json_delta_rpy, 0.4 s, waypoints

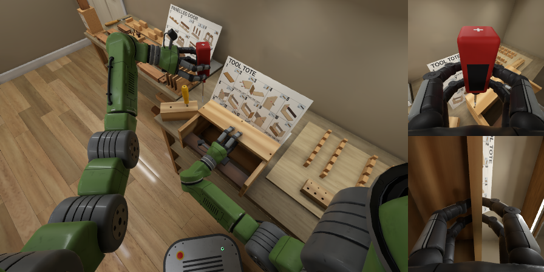R 504 -192 943, 64 -77 7, -5 5 100, 9, tips 18 -11 145, 18 13 146, -18 13 146, -18 -11 146. L 652 -81 1160, 0 -94 -34, -100 0 0, 35, tips 19 25 146, 18 -25 145, -18 -25 144, -18 26 146. Base. Camera 105 -10 1560, 55 -7 -83, -13 -99 0

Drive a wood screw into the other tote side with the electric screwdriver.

{"right": {"position": {"x": -0.1, "y": 0.0, "z": 0.6}, "rotation": {"roll": 0.0, "pitch": -0.2, "yaw": 0.0}, "grip": 0.00, "thumb": {"thumb_x": 1.0, "thumb_y": 32.0, "thumb_z": -21.0}, "index": {"index_x": 1.0, "index_y": -48.5, "index_z": -38.9}, "middle": {"middle_x": 0.0, "middle_y": -48.0, "middle_z": -40.0}, "ring": {"ring_x": 0.0, "ring_y": 45.0, "ring_z": -35.0}}, "left": {"position": {"x": 1.9, "y": -1.9, "z": -33.1}, "rotation": {"roll": -0.4, "pitch": 0.2, "yaw": -0.4}, "grip": 0.16, "thumb": {"thumb_x": -0.3, "thumb_y": -37.3, "thumb_z": -18.2}, "index": {"index_x": -2.0, "index_y": 50.0, "index_z": -30.0}, "middle": {"middle_x": -2.0, "middle_y": 49.9, "middle_z": -35.0}, "ring": {"ring_x": -2.0, "ring_y": -50.0, "ring_z": -29.0}}}
